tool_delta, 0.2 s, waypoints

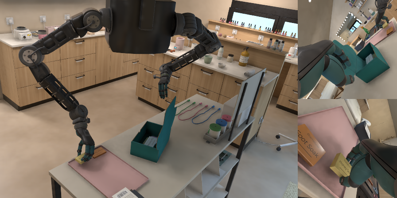R -239 864 1017, -21 90 -38, 80 -6 -60, 40, tips 15 21 124, 21 75 125, 4 76 125, -12 70 122. L 165 710 1476, 14 82 -56, 28 51 81, 25, tips 15 -27 124, 21 -67 125, 4 -67 125, -13 -68 122. Base. Camera 1770, 5 45 89, 99 -11 0

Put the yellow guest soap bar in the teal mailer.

R534518465498500496485t502519496i500488498m500492498r500501500 L499501500500500500501t500500500i500500500m500499500r500500500
